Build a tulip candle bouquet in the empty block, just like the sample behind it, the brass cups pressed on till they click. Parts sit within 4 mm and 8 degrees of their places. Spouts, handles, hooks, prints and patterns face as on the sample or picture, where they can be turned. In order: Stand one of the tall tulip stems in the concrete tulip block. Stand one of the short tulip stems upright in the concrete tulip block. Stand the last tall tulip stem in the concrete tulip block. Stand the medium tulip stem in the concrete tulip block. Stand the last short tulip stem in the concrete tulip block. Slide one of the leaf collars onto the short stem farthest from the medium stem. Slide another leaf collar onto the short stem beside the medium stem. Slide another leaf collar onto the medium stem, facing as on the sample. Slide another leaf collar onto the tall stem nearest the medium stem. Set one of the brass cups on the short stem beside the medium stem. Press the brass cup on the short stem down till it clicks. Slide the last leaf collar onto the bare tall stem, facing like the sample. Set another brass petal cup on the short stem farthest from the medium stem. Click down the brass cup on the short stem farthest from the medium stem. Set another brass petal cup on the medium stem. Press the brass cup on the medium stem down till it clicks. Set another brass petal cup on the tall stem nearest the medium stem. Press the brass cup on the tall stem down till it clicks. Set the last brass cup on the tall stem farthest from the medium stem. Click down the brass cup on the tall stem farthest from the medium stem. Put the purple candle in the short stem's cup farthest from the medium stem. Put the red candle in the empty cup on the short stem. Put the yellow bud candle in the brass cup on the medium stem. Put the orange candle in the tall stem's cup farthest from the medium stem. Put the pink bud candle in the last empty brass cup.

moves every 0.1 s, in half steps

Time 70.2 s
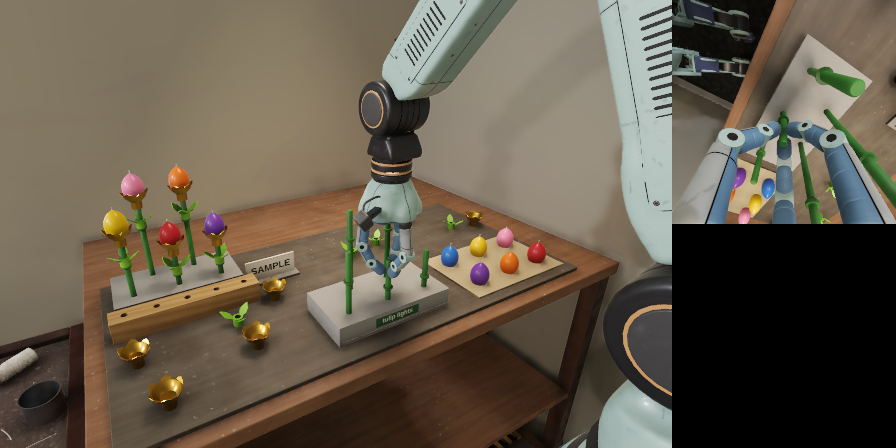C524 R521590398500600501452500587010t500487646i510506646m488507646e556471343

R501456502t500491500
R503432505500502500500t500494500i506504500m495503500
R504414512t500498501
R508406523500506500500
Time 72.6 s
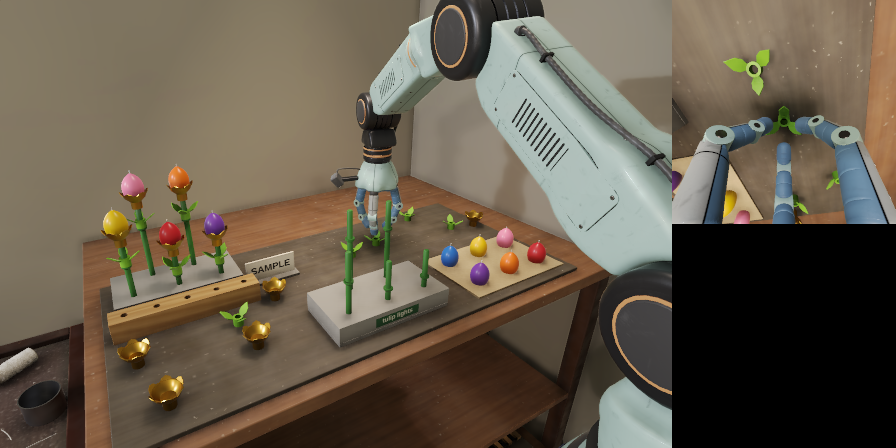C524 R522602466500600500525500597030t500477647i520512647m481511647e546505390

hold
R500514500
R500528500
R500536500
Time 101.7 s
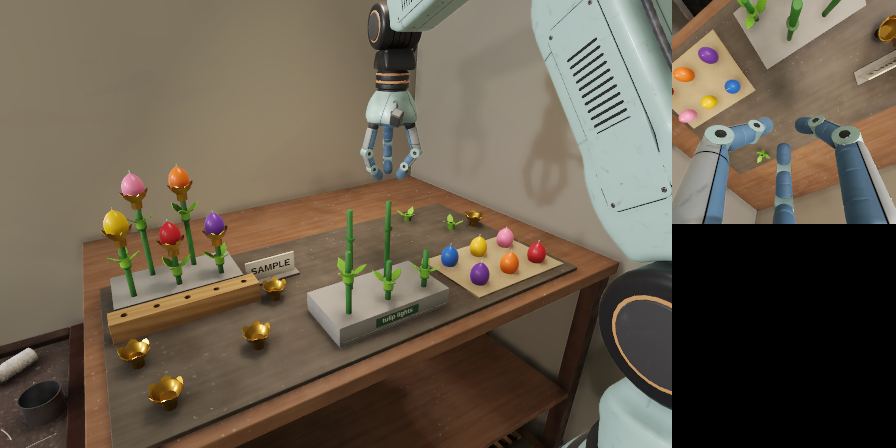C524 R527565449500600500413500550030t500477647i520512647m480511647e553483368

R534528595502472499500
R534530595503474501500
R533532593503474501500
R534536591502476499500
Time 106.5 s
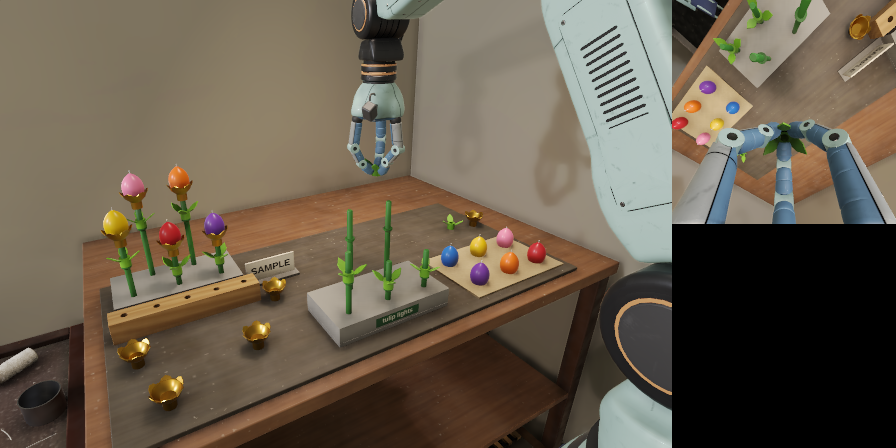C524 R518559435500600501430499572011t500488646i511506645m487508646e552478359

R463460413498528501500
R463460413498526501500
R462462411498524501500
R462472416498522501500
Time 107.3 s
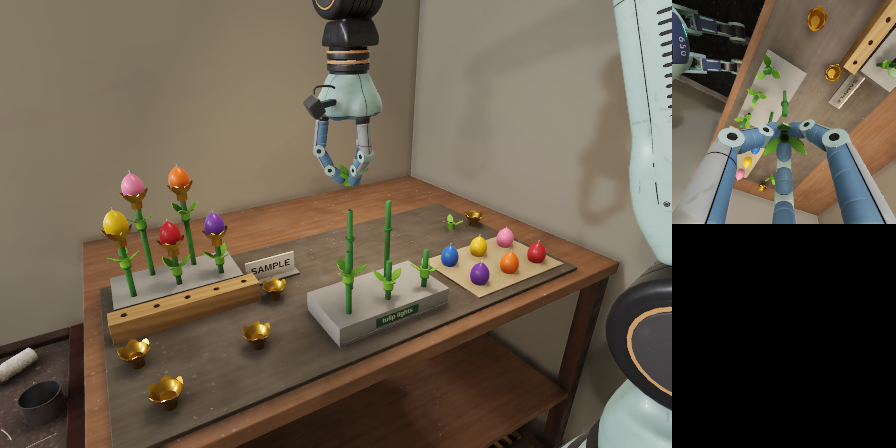C524 R506555406500600500452500588011t500488646i511506645m487508646e557470339

R500520500
R501506502501500502500
hold
R500500500
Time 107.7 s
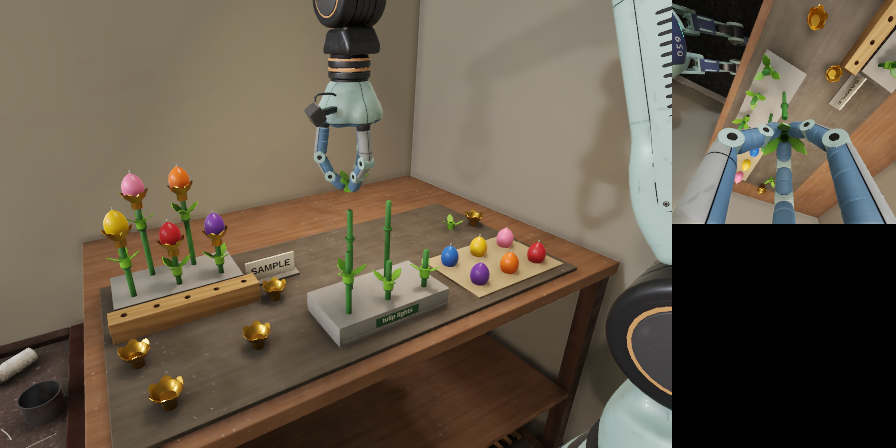C524 R506556406499600501452499588011t500488646i511506645m487508646e557470339

R500504500501500497500
R497516499505506493500
R497530499511510490500
R497536499510506493500i485494492m516492491
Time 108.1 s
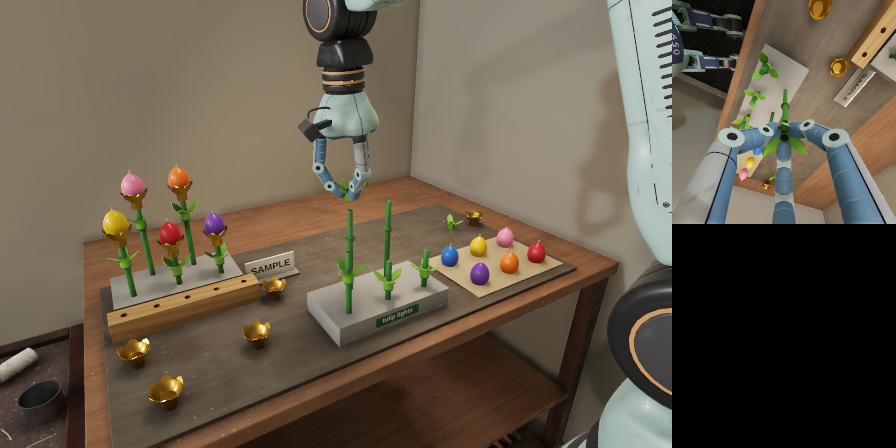C524 R505561406505600505456497590011t500488646i511506645m487508646e556471340

R500532500
R500526500
R500524500
R500536500
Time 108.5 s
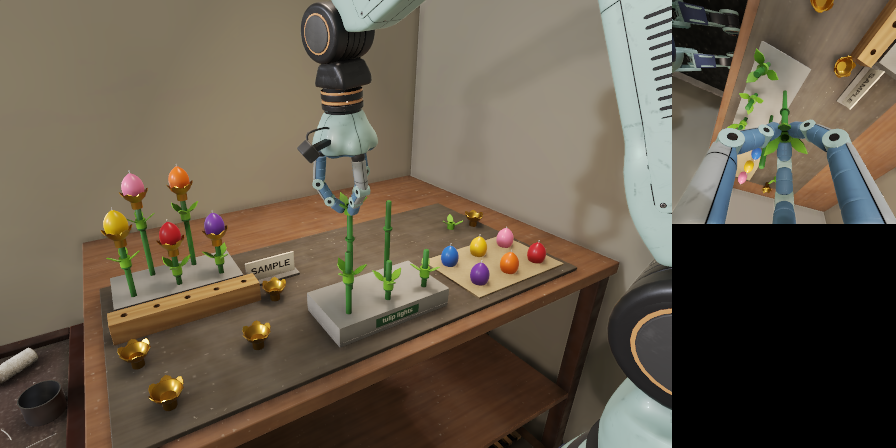C524 R505567406505600506456497590011t500488646i511507646m487508646e554471341

R500546500
R500548500
R500542500
R500526500
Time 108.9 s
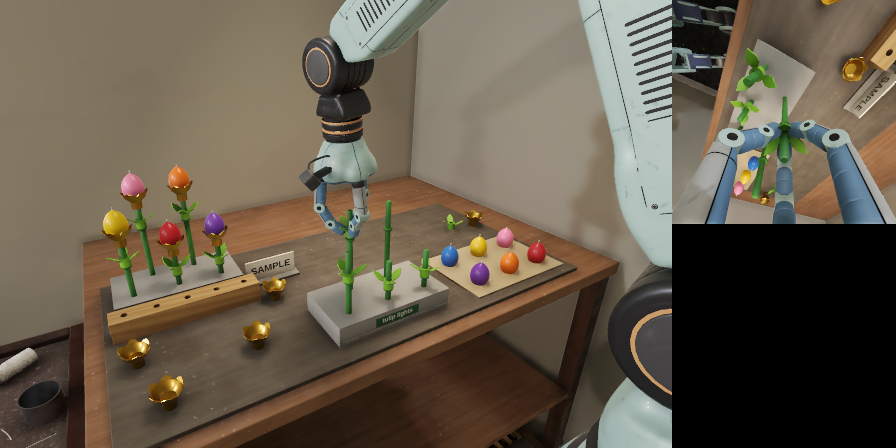C524 R505576406505600506456497590011t500488646i511507646m487508646e552473344

hold
hold
Rt500508496i488495494m512493493
R500498500t500503499i496498498m504498498
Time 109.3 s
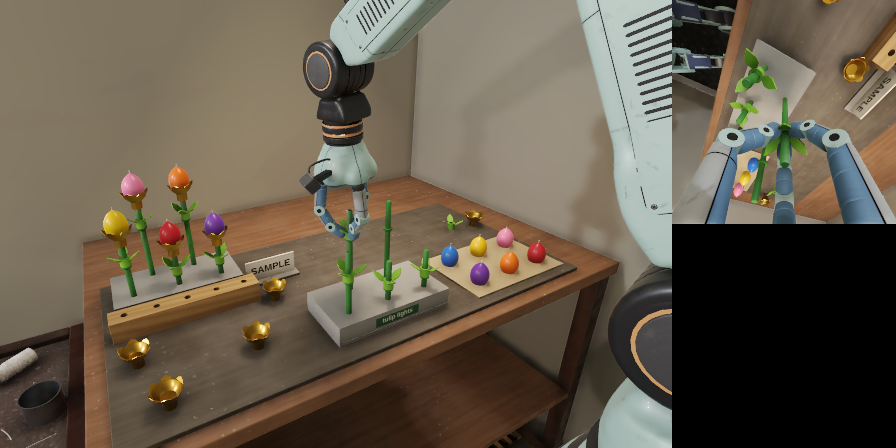C524 R505577406505600506456497590011t500488645i511507646m487508646e551473345

Rt500499500i501501500m499501500
R500496500t500497500i503502500m498501500
R500478500t500495500i504502500m496502500
R501456502t500491500i507503500m494503500
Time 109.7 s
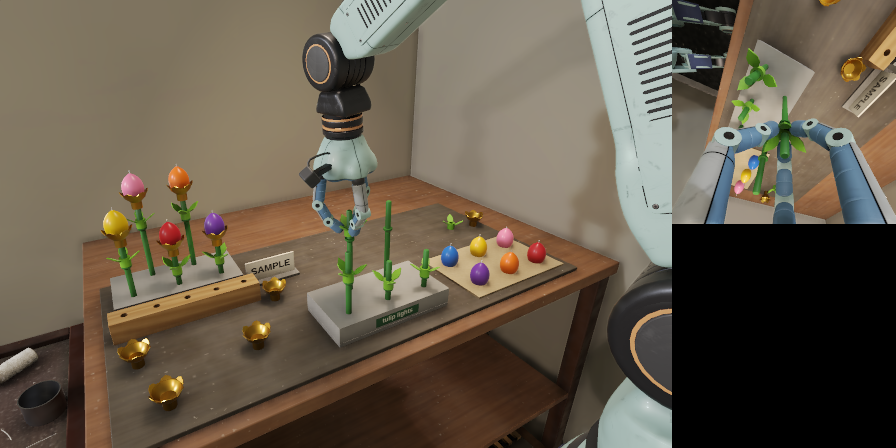C524 R505575406505600506456496590017t500485646i514509646m484510646e552472344

R505434506m496502500
R512422514498500501500t500493500i506503500m496502500
R535440536497498499500t500488500i511506500m491505500
R558470562497496499500t500490501i509505501
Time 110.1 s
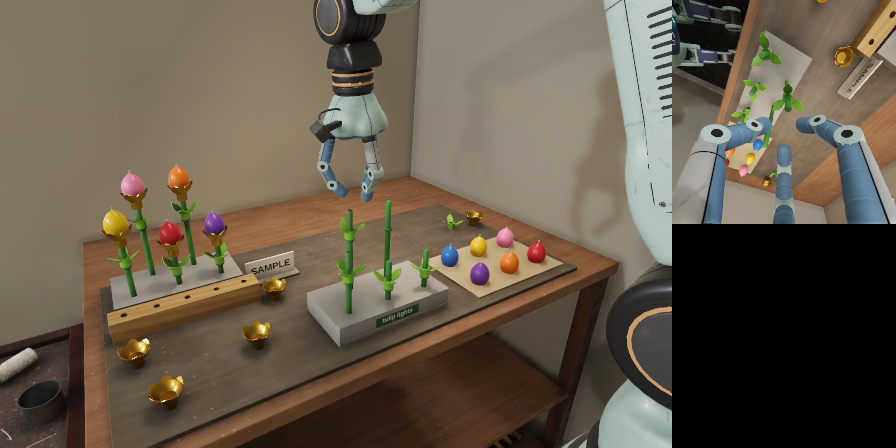C524 R511560412505600505455497589038t500472646i523513646m477514646e556471341

R569498575498496501500
R571514575498496501500
R570524574500494500500t500499500
R569528572500494500500
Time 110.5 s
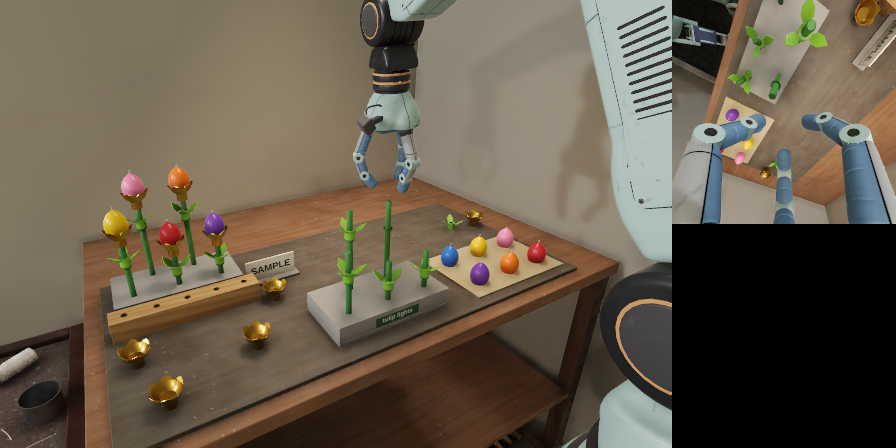C524 R526563428503600504451498587048t500468647i528516647m472516646e556473349

R569530572500494500500
R568530573500494500500
R568532573500494500500
R568532573500494500500
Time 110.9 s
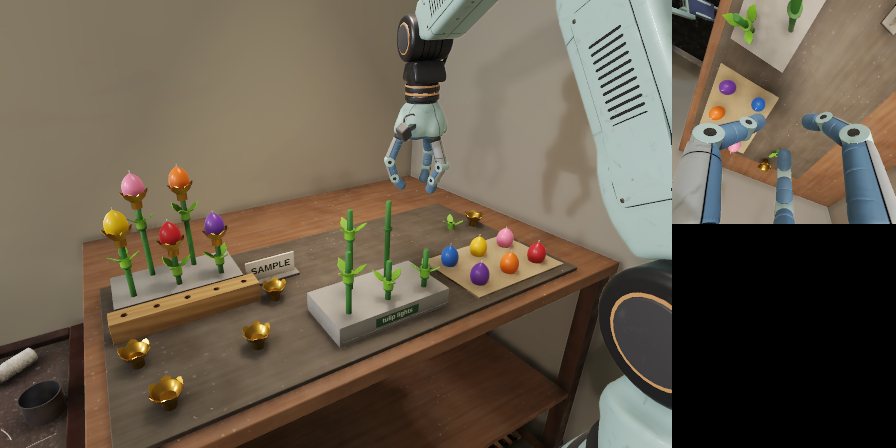C524 R542570444502600503447499585049t500468647i528516647m472516646e557478361

R569530572500492500500
R569530570500492500500
R567532571500494500500
R568532573500494500500
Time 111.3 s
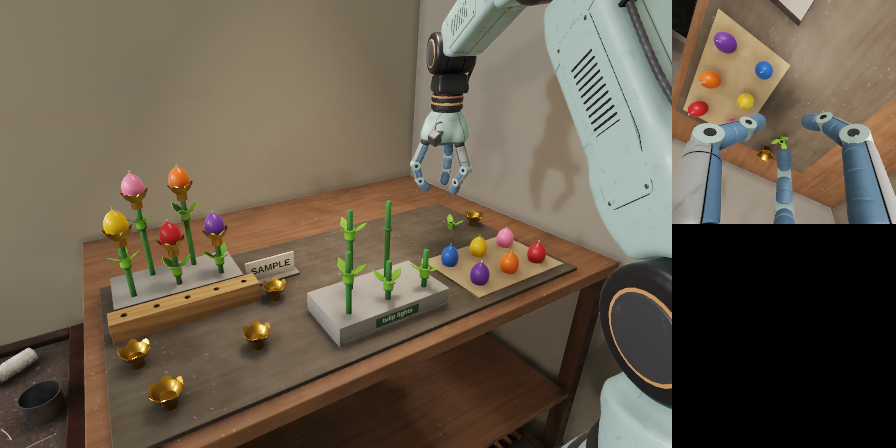C524 R557577460502600502443500582049t500468647i528516647m472516646e561486375

R569532572500494500500
R569532572500494500500
R568532573500494500500
R567532571500496500500
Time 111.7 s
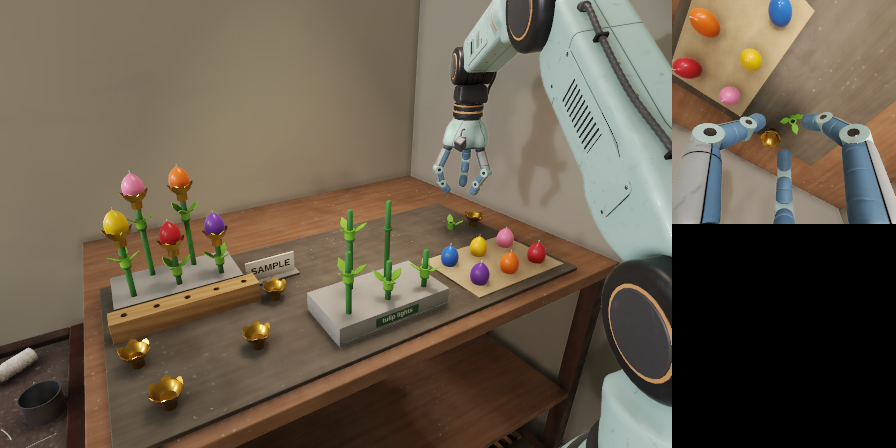C524 R572584476501600501439500579049t500468647i528516647m472516646e568498390

R566538569500496500500
R562546567501496502500
R550554553
R534556534
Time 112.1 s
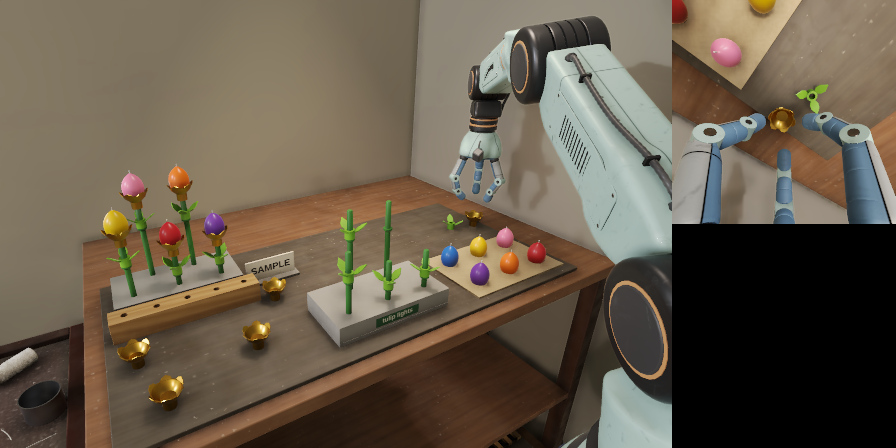C524 R584594488500600500438500578049t500468647i528516647m472516646e576515402

R516548517
R504536507
R500520500500498500500
hold
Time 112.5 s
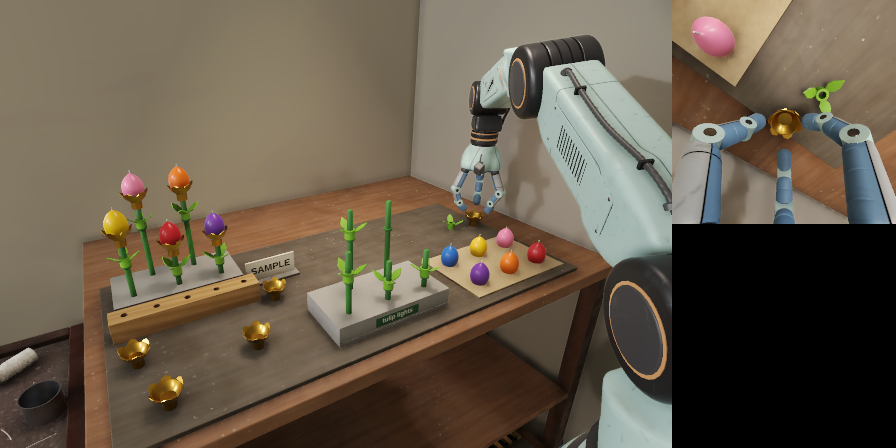C524 R585601490500600500437500578049t500468647i528516647m472516646e577521405

hold
hold
hold
R498512501500516500500
R497524499500532500500
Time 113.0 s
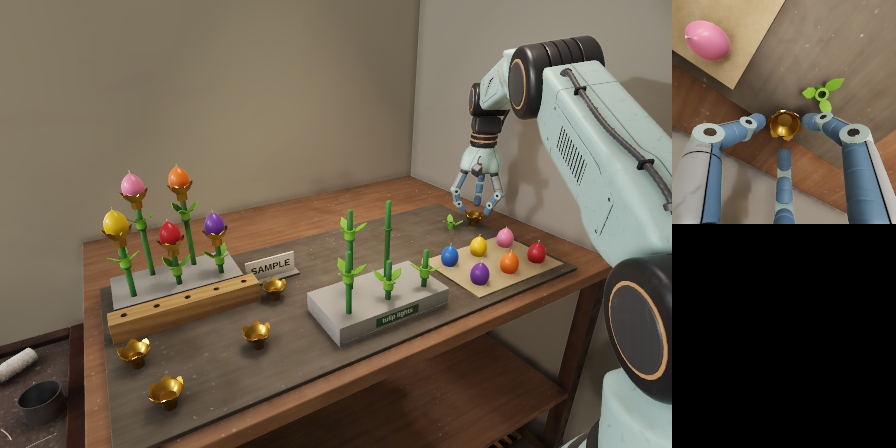C524 R585603490500600500444500583049t500468647i528516647m472516646e577521405

R497528499500536500500
R498524501500534500500
R500518500500522500500
R500510500t500505500i495497500m504497500
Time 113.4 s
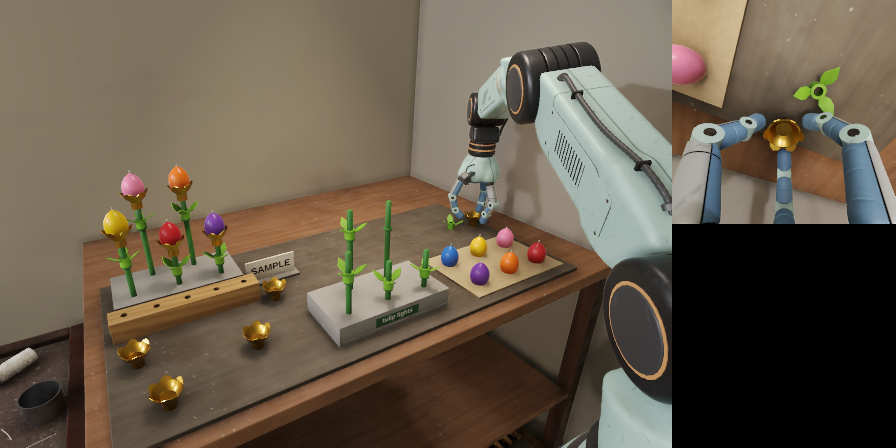C524 R585607490500600500461500592048t500468647i528516647m472516646e577523406

R500504500m508495500
R500502500t500505500i495497500m504498500
R500502500t500505500i495497500m504498500
Rt500502500i497499499
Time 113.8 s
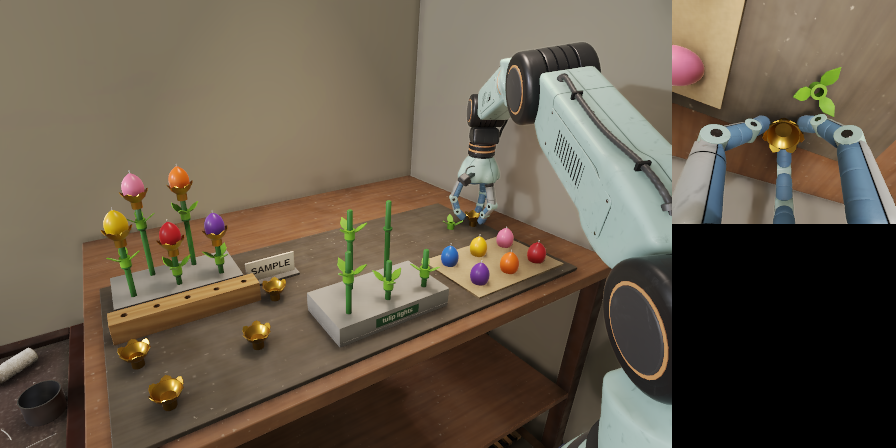C524 R585608490500600500461500592036t500474647i522513647m477513646e577523406

Rt500504498i494496497m506496498
Rt500507497i490494495m510494496
R500496500t500508496i490494495m511494495
R499476498t500508497
